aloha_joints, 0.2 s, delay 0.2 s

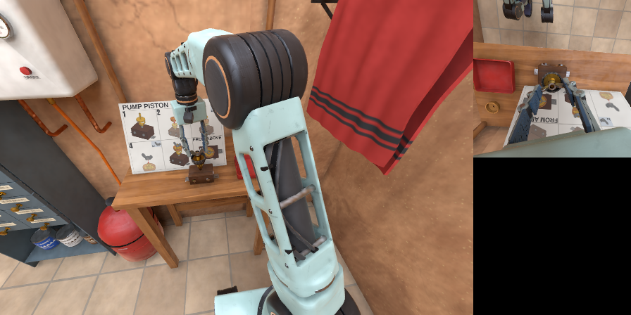R joints -26 26 -5 78 3 77 1, 524 206 164, -1 0 -100, -34 94 1, 53. Torso joints 233. Base. Camera 3 124 558, 75 -10 -66, -13 -99 0
[-0.453, 0.459, -0.088, 1.358, 0.046, 1.336, 0.014, 0.38, 0.233, 0.000, 0.000, 0.000]

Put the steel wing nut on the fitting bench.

[-0.405, 0.460, -0.014, 1.359, 0.008, 1.334, -0.333, 0.32, 0.233, 0.000, 0.000, 0.000]
